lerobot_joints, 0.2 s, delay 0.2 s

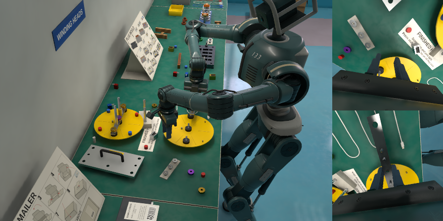R joints 82 36 -97 124 -101 84 16, 334 -96 119, -1 0 -100, -96 29 1, 22. L joints 98 29 -114 91 -84 70 -104, 492 132 117, 0 1 -100, 29 -96 -1, 36. Torso joints 423. Base. Camera 579 1315 1135, -6 -80 -60, -100 7 0
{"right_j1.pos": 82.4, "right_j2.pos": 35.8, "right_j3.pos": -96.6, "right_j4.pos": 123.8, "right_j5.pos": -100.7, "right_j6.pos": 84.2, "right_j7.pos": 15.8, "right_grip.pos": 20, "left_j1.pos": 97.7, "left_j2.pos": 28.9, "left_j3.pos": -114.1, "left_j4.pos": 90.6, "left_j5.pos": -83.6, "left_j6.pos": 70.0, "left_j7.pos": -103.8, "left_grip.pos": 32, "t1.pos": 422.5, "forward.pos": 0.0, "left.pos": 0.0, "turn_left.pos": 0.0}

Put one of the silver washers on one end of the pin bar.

{"right_j1.pos": 82.5, "right_j2.pos": 36.0, "right_j3.pos": -96.5, "right_j4.pos": 124.0, "right_j5.pos": -100.7, "right_j6.pos": 84.2, "right_j7.pos": 15.8, "right_grip.pos": 0, "left_j1.pos": 97.7, "left_j2.pos": 28.8, "left_j3.pos": -114.1, "left_j4.pos": 90.7, "left_j5.pos": -83.6, "left_j6.pos": 70.1, "left_j7.pos": -103.7, "left_grip.pos": 32, "t1.pos": 422.6, "forward.pos": 2.9, "left.pos": 45.6, "turn_left.pos": 1.2}
